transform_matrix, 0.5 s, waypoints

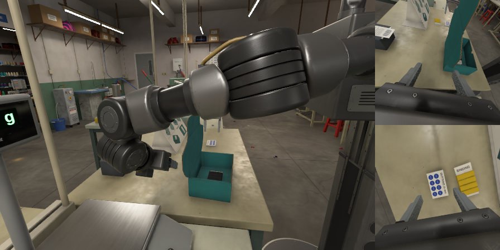R 516 -367 89, 0 26 -97, 100 1 0, 76. L 613 275 184, -6 -82 -57, -100 7 1, 76. Base. Camera 418 744 454, 22 -93 -28, -98 -22 -3
right matrix: -0.015 1.000 0.001 0.516 0.966 0.015 0.258 -0.367 0.258 0.005 -0.966 0.089; gripper: 0.076
left matrix: -0.036 -0.997 -0.061 0.613 -0.573 0.071 -0.816 0.275 0.818 0.005 -0.575 0.184; gripper: 0.076
base: 0.000 0.000 0.000

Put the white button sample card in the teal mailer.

right matrix: -0.015 1.000 0.000 0.516 0.966 0.015 0.258 -0.349 0.258 0.003 -0.966 0.017
left matrix: -0.036 -0.997 -0.061 0.613 -0.574 0.071 -0.816 0.275 0.818 0.006 -0.575 0.184
